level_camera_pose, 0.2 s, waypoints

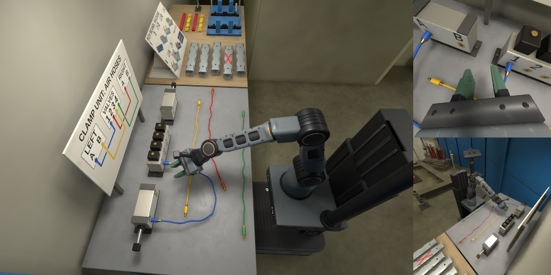R -134 814 396, -78 60 -19, -39 -22 89, 34. Base. Camera 924, -1 82 57, 100 2 0
R466703349422560481461478589034 B500500500

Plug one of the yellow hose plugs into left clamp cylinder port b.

R468704344429563468446481582034
